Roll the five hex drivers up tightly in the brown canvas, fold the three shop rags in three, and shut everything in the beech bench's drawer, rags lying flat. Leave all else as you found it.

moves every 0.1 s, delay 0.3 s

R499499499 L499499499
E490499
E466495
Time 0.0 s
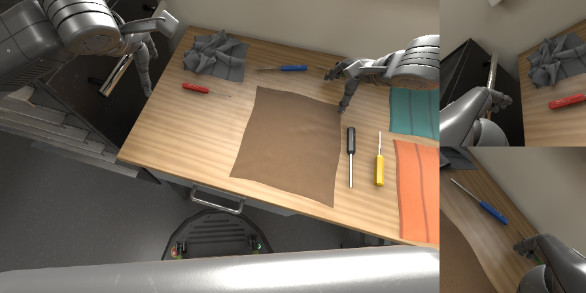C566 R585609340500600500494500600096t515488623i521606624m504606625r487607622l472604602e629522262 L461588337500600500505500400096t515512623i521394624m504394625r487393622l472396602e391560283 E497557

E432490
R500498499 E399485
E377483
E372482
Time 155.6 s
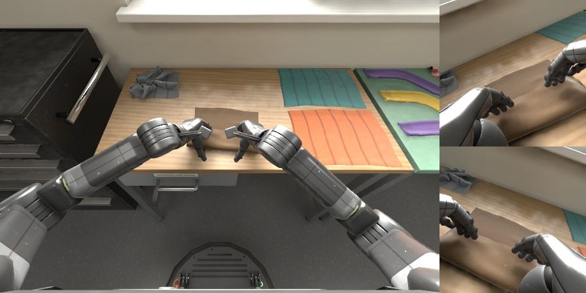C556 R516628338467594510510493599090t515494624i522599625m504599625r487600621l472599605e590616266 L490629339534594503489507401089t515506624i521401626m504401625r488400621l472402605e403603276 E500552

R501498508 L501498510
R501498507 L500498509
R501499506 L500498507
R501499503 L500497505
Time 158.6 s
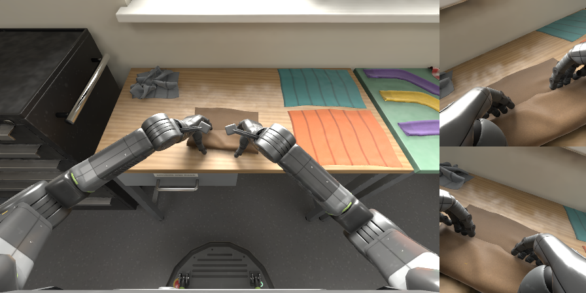C556 R517634344467594511513493599082t515499624i521595625m504596625r487596621l473595607e588617266 L490634347535594503488507401081t515501625i521405626m504404625r488404621l472403606e405603277 E500552

hold
hold
Rt500502500i500499500r500496500l500499501 L500500499m500501500r500503500l500502501
R500499498t500507501i500497501m500498500r500494500l500497501 Lt500496500i500502500m499502500r500506500l500505502
Rt500502500i500498500r500498500l500499501 L500500498t500499500i500501500r500503500l500502501
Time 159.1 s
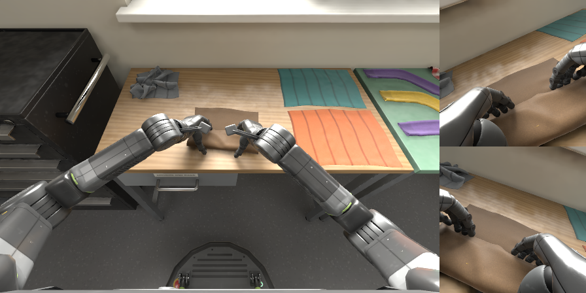C556 R517634344467594511513493599082t515499624i521595625m504596625r487596621l473595607e588617266 L490634347535594503488507401082t515501625i521405626m505404625r488404621l472403606e405603277 E500552

R500499498t500502500m500499500r500497500l500498501 Lr499503501l500502501
R500499498t500506500i500497500m500499500 L500500498t500494500i500503500m500503500r499504501l500503501
R500499498t500503500i500497500m500495500r500497500l500498501 L500500498t500497500i500504500m500506501r500504500l500503501
R500499498t500502500i500496500 L500500498t500498500i500504500r500503500
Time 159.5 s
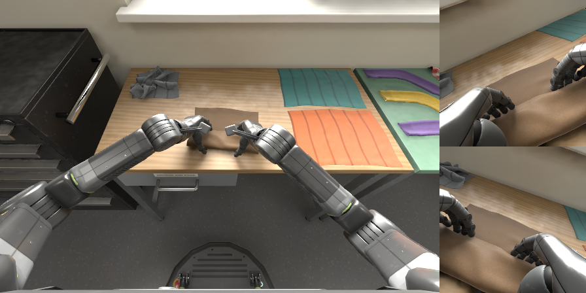C556 R517634343467594511513493599076t515502625i521593626m504594625r488591621l473592608e588617266 L490634347535594503488508401079t515500625i521406626m504405625r488407621l472407608e405603277 E500552

R500499498t500502500i500496500m500495500r500497500l500498501 L500500498i499500500m500501500r500504500l500502500
R500499498t500499500i500501500m500499500r500497500l500497500 L500500497t500494500i500502500m500502500
R500499498t500504500i500498500m500499500r500496500l500496500 Lt500498500i500504500m500505500r500504500l500503500
R500499498t500501500m500498500r500498500l500499500 Lt500498499
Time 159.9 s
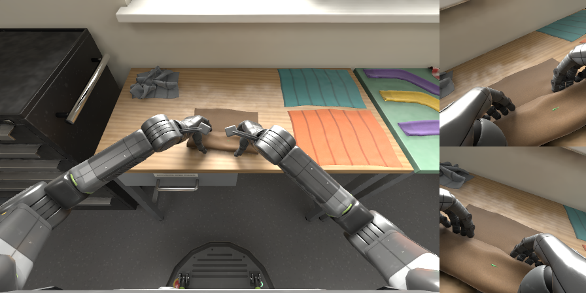C556 R517634343467594511513493599068t515506625i521589626m504589625r488588621l473590609e588617265 L490634346535594503488508401072t515496625i521410626m504409625r488411622l472411609e405603277 E500552

R500499498t500503500i500496500m500495500r500497500l500498500 L500500498t500498500i500504500m500505500r500505500l500503500
R500499498t500503500i500496500m500495500 L500500497t500497500i500504500m499505500
Ri500496500m500495500 Lt500496500m499505500
Rt500505500m500498500r500497500l500497500 Lt500496500m500501500r500503500l500502500
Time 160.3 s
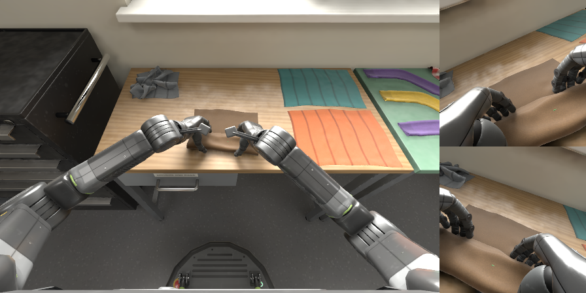C556 R517634342467594511513493599065t515508625i521587626m504588625r488585621l473587609e588617265 L490634346535594503488508401065t515493624i521414626m505412625r488414621l472414609e405603277 E500552

R500499499t501512499i500494500m500497500r500496500 Lt501489499i500505500m500503500r500504500l500503500
Rt501518498i500491499m500495499 Lt501482498i500509499m500505499r500504500l500504500
Rt501517498i500491499m500494499r500496500l500498500 Lt501486498i500509499m500506499r500505500l500504500
Rt500513498i500493499r500496500l500497500 Lt500494499i500506499m500507500r500507500l500506500
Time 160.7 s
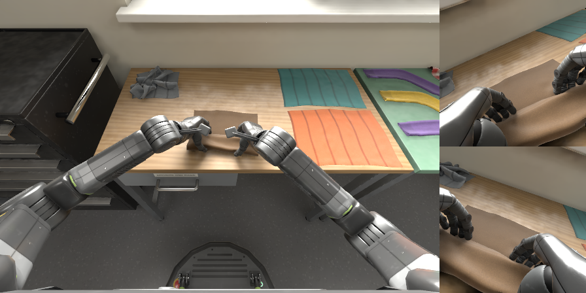C556 R517634342467594511513493599057t515512625i521583626m504584626r488582621l473582609e588617265 L490634345535594503488508401054t515486624i521418626m504416625r488418621l472417609e404603276 E500552

Rt500506499i500494500m500495500r500494500l500494500 Lt499499500m500506500r500508500l500507500
Rt500501500r500494500l500494500 Lt499501500i500502500m500504500
Rt500499500i500497500 Lt499501500m500503500r500506500l500504500
Ri500497500r500495500l500497500 L500502499r500501500
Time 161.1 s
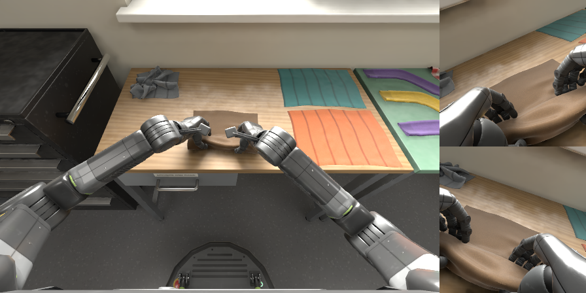C556 R517634342467594511513493599041t516523623i521578625m504579625r488578622l473578609e588617265 L490634345535594503488508401037t516476623i521427625m504422625r488424622l472424609e404603277 E500552

Ri500498500 Lt499500500
Rt500500501i500499500 Lr500501499
Lt499501501i500499501
Lm500501500r500501500
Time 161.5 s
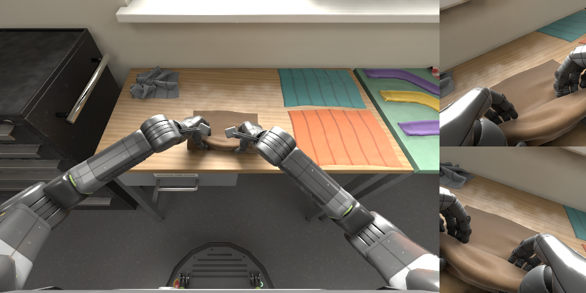C556 R517634342467594511513493599041t515520624i521576625m504576625r487574622l473573609e588617265 L490634345535594503488508401038t516479623i521427625m504423625r488425622l472428609e404603277 E500552

Rt500502500 Lr499500500
Rl500499500 Li500501500m500502500l500501500
hold
hold
